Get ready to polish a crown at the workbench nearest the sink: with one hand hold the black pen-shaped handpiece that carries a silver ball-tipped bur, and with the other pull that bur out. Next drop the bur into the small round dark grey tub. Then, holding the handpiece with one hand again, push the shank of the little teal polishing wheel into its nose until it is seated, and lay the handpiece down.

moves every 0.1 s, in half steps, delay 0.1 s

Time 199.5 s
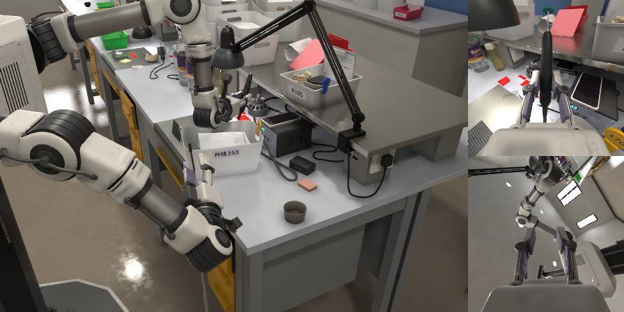C532 R478628445483482597432574502040e427587400 L506643574548514587587507451021e463558536

L490546525455482529500
L493546523453486528500
L498548520451492528500
L500548518451500526500
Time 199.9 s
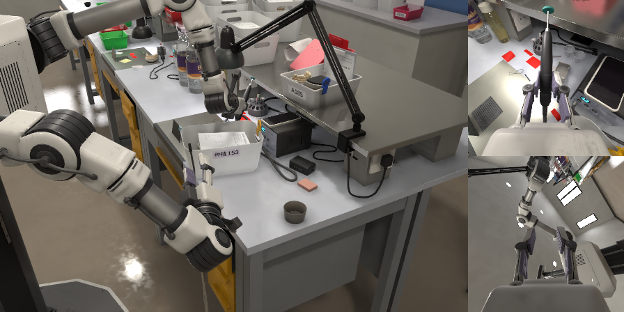C532 R478628445483482597432574502040e427587400 L504653579530548582591511460021e461553546

L501548515453510518500
L502546509455522510500
L503544503459532499500
L504542499463538492500
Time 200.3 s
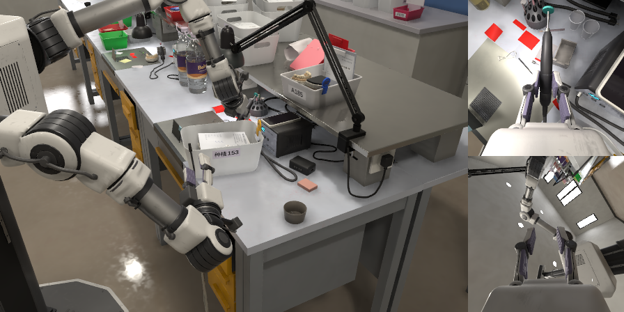C532 R478628445483482597432574502040e427587400 L505664582525575561587510452021e456553561

L505538497469542485500
L503532495474542480500
L502524492480534481500
L498520491487524485500
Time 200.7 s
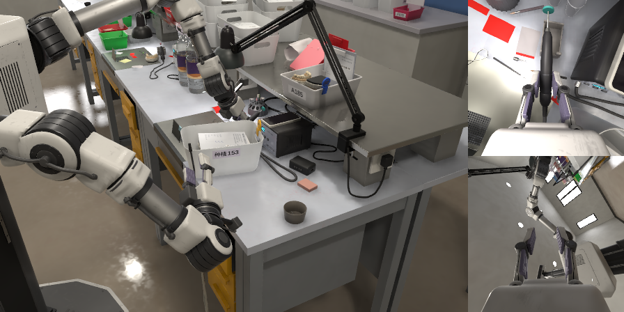C532 R478628445483482597432574502040e427587399 L507672582544583534571491430021e448557579

L497518495493512492500
L498518498
L498516500
L496516499
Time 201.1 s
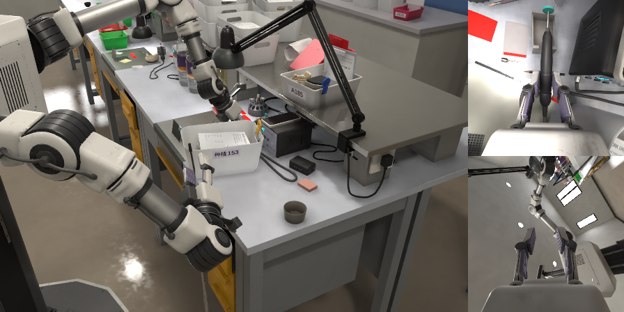C532 R478628445483482597432574502040e427587399 L508677581552582523562482424021e446561583

L496508499
hold
hold
hold
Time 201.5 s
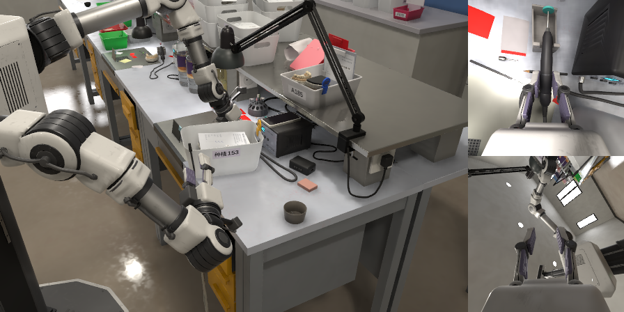C532 R478628445483482597432574502040e427587399 L508679581552582523562482424021e448563581

hold
L498498500500502498522
hold
hold
hold
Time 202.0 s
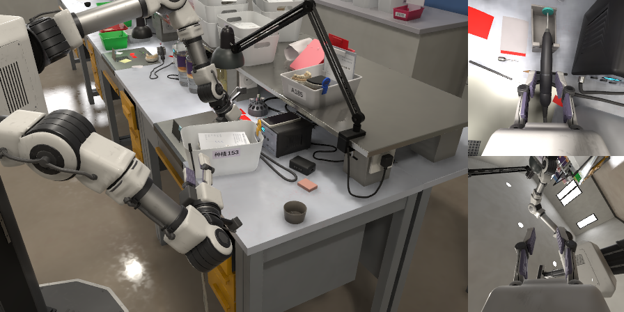C532 R478628445483482597432574502040e427587399 L508679581552582523562482423044e448563582

L496494499
L491482496500498502500
L487468495503498507500
L490450498511496517500
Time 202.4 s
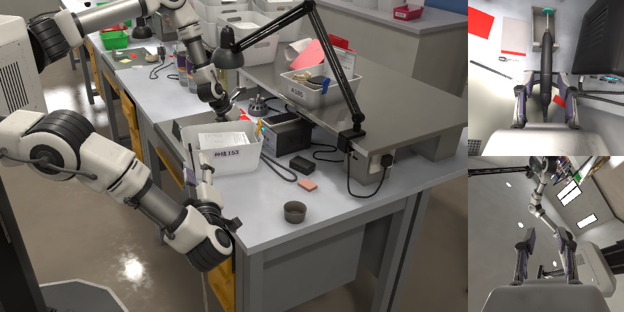C532 R478628445483482597432574502040e427587399 L507678581552582523562482424044e447562582

L494436501519492527500
L497426497523490528500
L496422491524488522500
L495422487525486510500
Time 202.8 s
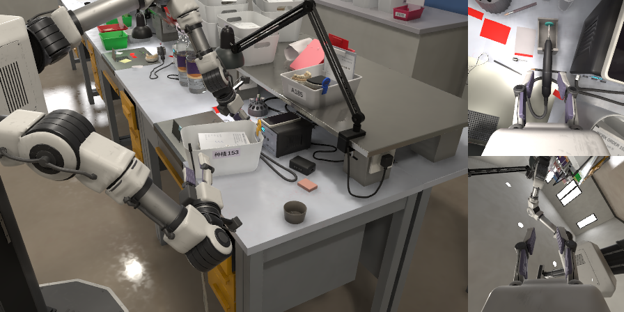C532 R478628445483482597432574502040e427587399 L506668581539586533567498425044e446554580

L493424484525484499500
L491436484520486492500
L493448486517488489500
L496470491510492492500
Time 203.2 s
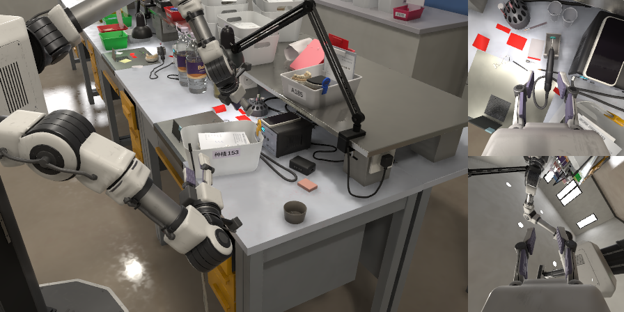C532 R478628445483482597432574502040e427587400 L505654578534580549573510433044e447544572

L497488495
hold
hold
hold
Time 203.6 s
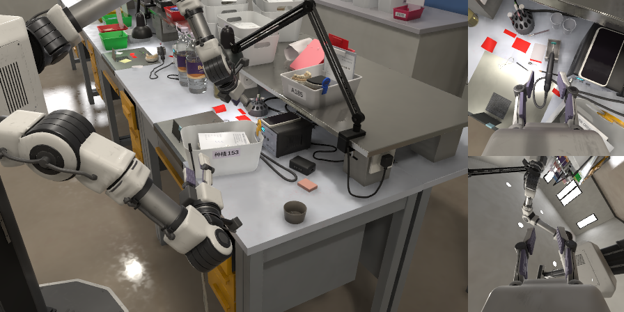C532 R478628445483482597432574502040e427587400 L505650577535577554576511436044e448542570

hold
hold
L498496500
hold
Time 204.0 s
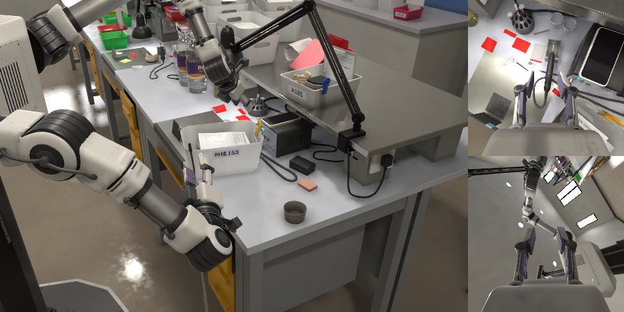C532 R478628445483482597432574502040e427587400 L505650577535577554576511436044e448542569

hold
hold
hold
hold
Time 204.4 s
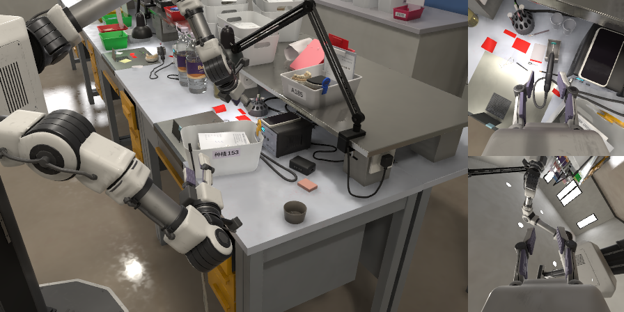C532 R478628445483482597432574502040e427587400 L505650577535577554576511436044e448542570

done
